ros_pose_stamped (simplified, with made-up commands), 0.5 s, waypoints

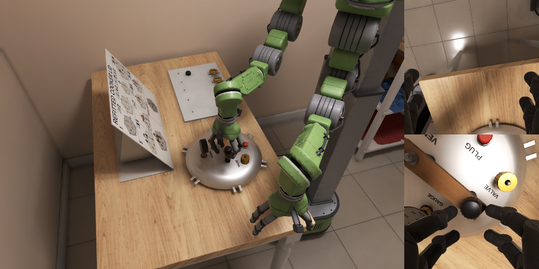R 442 224 894, 0 0 -100, -75 66 0, 34, tips 18 -25 146, 18 25 146, -18 24 146, -18 -24 147. L 356 552 938, 0 -1 -100, 100 -8 0, 126, tips 18 74 147, 18 -74 147, -18 -74 147, -18 74 147. Base. Camera 613 937 1730, -8 -69 -72, -99 15 -3
right_pose: {position: {x: 0.4421, y: 0.2238, z: 0.8944}, orientation: {x: 0.411, y: -0.912, z: -0.001, w: 0.000}}
right_gripper: {position: 0.0339}
right_thumb: {thumb_x: 0.0179, thumb_y: -0.0248, thumb_z: 0.1465}
right_index: {index_x: 0.0184, index_y: 0.0251, index_z: 0.1461}
right_middle: {middle_x: -0.0184, middle_y: 0.0239, middle_z: 0.1462}
right_ring: {ring_x: -0.0184, ring_y: -0.0243, ring_z: 0.1466}
left_pose: {position: {x: 0.3559, y: 0.5524, z: 0.9378}, orientation: {x: 0.736, y: 0.677, z: -0.003, w: 0.002}}
left_gripper: {position: 0.1261}
left_thumb: {thumb_x: 0.0184, thumb_y: 0.0740, thumb_z: 0.1466}
left_index: {index_x: 0.0184, index_y: -0.0741, index_z: 0.1465}
left_middle: {middle_x: -0.0184, middle_y: -0.0741, middle_z: 0.1465}
left_ring: {ring_x: -0.0184, ring_y: 0.0741, ring_z: 0.1465}
base: {forward: 0.0000, left: 0.0000, turn_left: 0.000}

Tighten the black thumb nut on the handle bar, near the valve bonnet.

right_pose: {position: {x: 0.4244, y: 0.2269, z: 0.8938}, orientation: {x: 0.818, y: -0.575, z: 0.002, w: -0.001}}
right_gripper: {position: 0.0336}
right_thumb: {thumb_x: 0.0179, thumb_y: -0.0246, thumb_z: 0.1465}
right_index: {index_x: 0.0184, index_y: 0.0248, index_z: 0.1461}
right_middle: {middle_x: -0.0184, middle_y: 0.0238, middle_z: 0.1460}
right_ring: {ring_x: -0.0184, ring_y: -0.0241, ring_z: 0.1464}
left_pose: {position: {x: 0.3559, y: 0.5523, z: 0.9378}, orientation: {x: 0.736, y: 0.677, z: -0.003, w: 0.002}}
base: {forward: 0.0000, left: -0.0001, turn_left: 0.000}
